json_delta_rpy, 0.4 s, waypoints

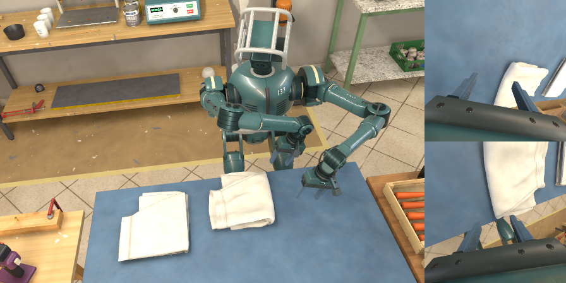R 314 25 139, 1 -38 -93, 1 -93 38, 62. L 508 84 154, 0 -34 -94, 1 -94 34, 75. Base. Camera 1273 -287 1289, -70 3 -72, 10 99 -6

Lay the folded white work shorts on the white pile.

{"right": {"position": {"x": 1.4, "y": 2.2, "z": -21.6}, "rotation": {"roll": -11.5, "pitch": 0.0, "yaw": -0.1}}, "left": {"position": {"x": -12.3, "y": -35.5, "z": -33.1}, "rotation": {"roll": -13.2, "pitch": -0.3, "yaw": 0.1}, "grip": 0.66}, "base": {"forward": 0.0, "left": -0.1, "turn_left": 0.0}}
